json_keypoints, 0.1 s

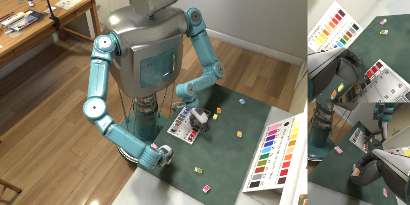R 522 -212 62, 0 -1 -100, -28 96 -1, 29, tips 15 25 124, 21 69 125, 4 69 125. L 461 37 69, 0 0 -100, -93 -37 0, 40, tips 15 -19 125, 21 -74 126, 4 -74 125. Base. Camera 964 -546 1102, -56 35 -75, 53 85 1
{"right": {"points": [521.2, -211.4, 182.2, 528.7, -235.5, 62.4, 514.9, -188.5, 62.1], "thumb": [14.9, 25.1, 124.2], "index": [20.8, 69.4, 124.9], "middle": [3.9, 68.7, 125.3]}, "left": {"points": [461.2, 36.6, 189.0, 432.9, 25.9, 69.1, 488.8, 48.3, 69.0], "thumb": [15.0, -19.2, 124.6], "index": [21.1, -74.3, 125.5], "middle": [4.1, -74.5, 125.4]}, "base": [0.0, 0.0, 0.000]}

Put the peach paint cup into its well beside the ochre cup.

{"right": {"points": [505.3, -161.3, 189.2, 506.4, -178.5, 69.3, 505.1, -145.5, 69.1], "thumb": [15.9, 37.1, 122.2], "index": [20.8, 63.4, 123.9], "middle": [3.9, 64.7, 124.3]}, "left": {"points": [481.7, 69.7, 194.0, 450.1, 64.8, 74.1, 512.8, 75.7, 74.0], "thumb": [15.1, -17.1, 124.5], "index": [21.0, -75.9, 125.4], "middle": [4.1, -76.1, 125.4]}, "base": [0.1, -0.1, 0.000]}
